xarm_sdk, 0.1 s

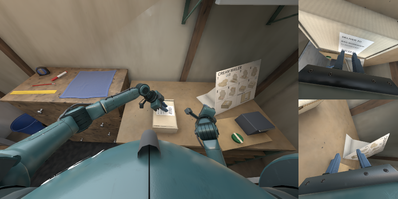R 427 -301 146, 78 -40 -48, 43 -22 88, 50. L 480 -103 99, -1 -66 -75, 100 -1 -1, 24. Base. Head 0 49. Camera 107 0 605, 66 0 -75, 0 -100 0
right.set_servo_cartesian([426.8, -300.9, 145.7, 118.7, 0.1, 62.7])
right.set_gripper_position(386)
left.set_servo_cartesian([480.0, -103.2, 98.6, -179.3, 41.6, 89.9])
left.set_gripper_position(185)
base.move(0.0, 0.0, 0.0)
head.move(0.0, 48.7)

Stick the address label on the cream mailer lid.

right.set_servo_cartesian([426.9, -300.8, 145.9, 118.6, 0.1, 62.6])
left.set_servo_cartesian([481.0, -58.1, 98.5, -179.0, 41.6, 89.9])
base.move(0.0, 0.1, 0.0)
